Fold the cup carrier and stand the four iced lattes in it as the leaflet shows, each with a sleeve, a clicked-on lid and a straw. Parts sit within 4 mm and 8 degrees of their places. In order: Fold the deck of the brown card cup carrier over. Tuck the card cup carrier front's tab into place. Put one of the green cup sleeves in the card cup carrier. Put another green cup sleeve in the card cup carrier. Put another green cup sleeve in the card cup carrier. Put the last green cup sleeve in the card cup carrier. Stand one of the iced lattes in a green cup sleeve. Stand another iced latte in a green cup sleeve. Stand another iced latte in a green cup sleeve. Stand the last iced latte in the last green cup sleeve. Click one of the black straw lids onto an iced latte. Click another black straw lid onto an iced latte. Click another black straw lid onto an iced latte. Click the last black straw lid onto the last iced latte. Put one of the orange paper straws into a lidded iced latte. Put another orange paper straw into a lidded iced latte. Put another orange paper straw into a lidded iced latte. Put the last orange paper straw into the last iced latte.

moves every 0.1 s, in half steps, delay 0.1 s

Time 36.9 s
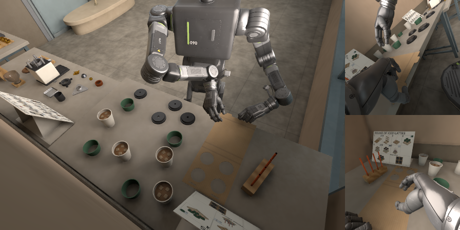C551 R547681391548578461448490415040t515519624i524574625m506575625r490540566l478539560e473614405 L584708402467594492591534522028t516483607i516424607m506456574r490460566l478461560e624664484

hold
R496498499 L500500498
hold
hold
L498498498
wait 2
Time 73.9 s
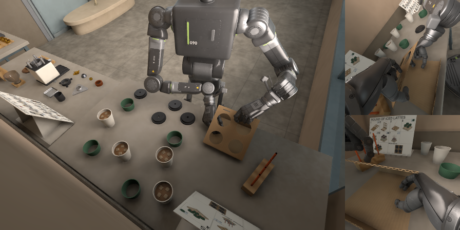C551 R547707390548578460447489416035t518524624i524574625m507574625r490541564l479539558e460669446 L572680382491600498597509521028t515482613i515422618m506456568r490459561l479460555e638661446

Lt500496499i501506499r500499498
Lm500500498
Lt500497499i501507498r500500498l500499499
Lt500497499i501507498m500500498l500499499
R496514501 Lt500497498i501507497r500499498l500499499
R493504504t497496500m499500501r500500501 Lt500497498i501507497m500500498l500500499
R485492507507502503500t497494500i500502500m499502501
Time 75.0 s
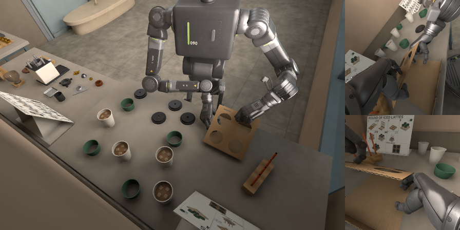C551 R543705393547579461447491416044t515518624i524576625m507577625r490541566l479539559e456669448 L572681382491600498597509521016t516474609i516431612m506455563r490457556l478459551e638661446

R443480539e444490525 L498514502500500502500t501496499i500503498
R457484528e459492519 L499532504499500504500t501497501i500502502m500501502r500500501l501500501
R476490513e478494511 L501546512498496509500m500501504r500501503l501501502
Re491496504 L502550520499490513500
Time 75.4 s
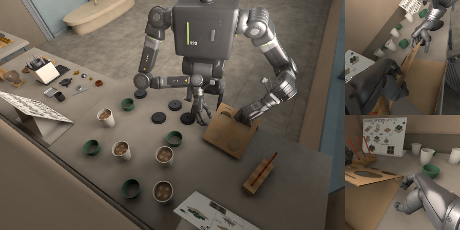C551 R532700401547579462447491416046t515517624i524577625m507577625r490541566l479539559e445667452 L572683382489599498597511521010t518470605i518435606m506455563r489457556l478459551e637662448

R498500500 L502550526501486514500m500500503r500501503l501501502
R498500500 L500546527505488515500t500499499i500499500m500500503r500501502l501500502e474516567
L496536521505490513500r500501502l501500502e478512548
L495526515506494511500t500499499i500499501m500501503r500501502l500500502e485508532
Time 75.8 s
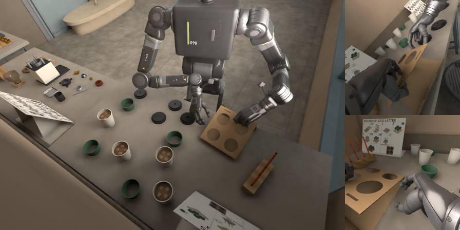C551 R531700401547579462447491416046t515517624i524577625m507577625r490541566l479539559e443666453 L572693387480598497594520528010t518471607i518435606m506456567r490459560l479460554e634664461

L495514507r500500502l500501502
Lm500500502r500500502
L498502498500500500500r500500502l501501502
Lm500500502
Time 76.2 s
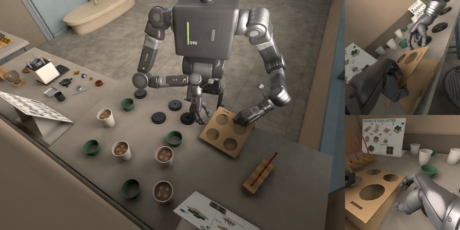C551 R531700401547579462447491416046t515517624i524577625m507577625r490541566l479539559e443666453 L572696389475597499592524532010t518471606i518434606m506457570r490459562l478461556e632665465

hold
Lr500500501
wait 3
L496498499
Lt499500500
hold
hold
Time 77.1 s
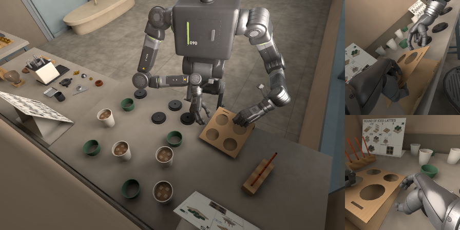C551 R531700401547579462447491416046t515517624i524577625m507577625r490541566l479539559e443666453 L572696389474597499592524532010t518471607i518435606m506457572r490459564l479461558e631665465

R500498516498506498500 L497500503502504500500
R499498533498512498500 L493502506506508499500
R501498541498514498500 L492502508508512500500
R501498533498512498500 L492500510508512500500
R500500518 L493500508506510501500
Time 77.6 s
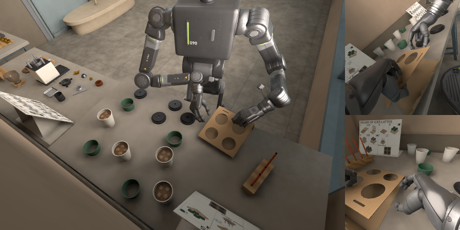C551 R531700406545579458442490419046t515517624i524577625m507577625r490541566l479539559e446669457 L571696390474597503593524528011t517471607i518434607m506457572r490459564l479461558e632665463

L493500506504506501500
L494500501502504500500
hold
L498500498
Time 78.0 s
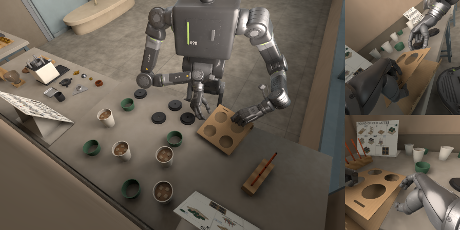C551 R531700409544578456439490421046t515517624i524577625m507577625r490541566l479539559e447671459 L570697392474596507594524524011t517471607i518434607m506457572r490459564l479461558e633665462

hold
hold
R490480490504498507500t500494500i500505500m500505500e495490479 L498500500502502500500
R480460482509494514500t500489500i500511500m500511500e492482463 L496500501502504500500
R473442471513490524500t500489500i500511500m500511500e491472449 L496500501500504500500
